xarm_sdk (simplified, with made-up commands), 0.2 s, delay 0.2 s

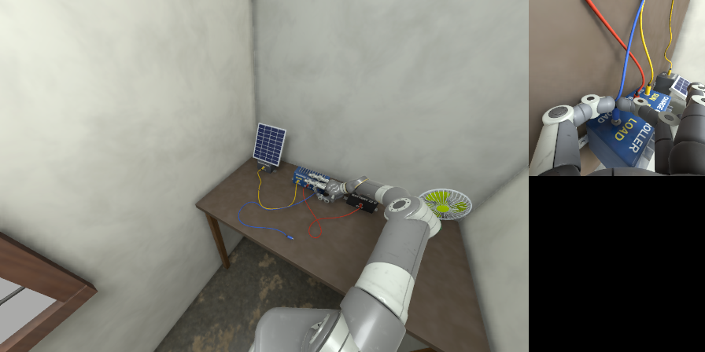R 804 -136 978, 42 64 -64, 32 56 77, 1, tips 0 -15 158, 30 117 163, 0 9 161, -30 117 163. Base. Camera 25 159 1771, 76 2 -65, 3 -100 0
arm.set_servo_cartesian([803.9, -136.5, 977.6, 129.9, 1.7, 148.0])
arm.set_gripper_position(6)
arm.move_thumb(0.0, -15.1, 158.1)
arm.move_index(30.3, 117.3, 163.2)
arm.move_middle(0.0, 9.2, 160.5)
arm.move_ring(-30.3, 117.4, 162.9)
base.move(0.0, 0.0, 0.0)

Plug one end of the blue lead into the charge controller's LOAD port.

arm.set_servo_cartesian([808.9, -139.1, 979.0, 129.9, 1.8, 148.0])
arm.set_gripper_position(2)
arm.move_thumb(0.0, -11.6, 156.5)
arm.move_index(30.3, 115.8, 164.2)
arm.move_middle(0.0, 4.1, 157.5)
arm.move_ring(-30.3, 116.6, 163.6)
